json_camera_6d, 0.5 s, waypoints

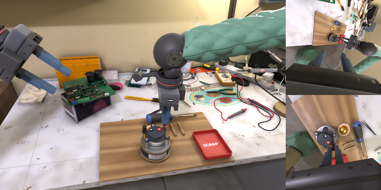R 67 70 574, -1 83 56, 3 -56 83, 11. L -196 -35 443, 69 52 50, 70 -65 -29, 50. Camera 1261, 1 -83 -56
{"right": {"position": [0.067, 0.070, 0.574], "rotation": [-1.000, -0.023, 0.019, 0.028, -0.555, 0.831], "gripper": 0.011}, "left": {"position": [-0.196, -0.035, 0.443], "rotation": [-0.174, -0.547, 0.819, 0.701, -0.653, -0.288], "gripper": 0.050}}

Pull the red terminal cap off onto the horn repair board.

{"right": {"position": [0.112, 0.073, 0.568], "rotation": [-1.000, -0.022, 0.020, 0.029, -0.557, 0.830], "gripper": 0.000}, "left": {"position": [-0.196, -0.035, 0.442], "rotation": [-0.174, -0.547, 0.819, 0.701, -0.653, -0.288], "gripper": 0.050}}
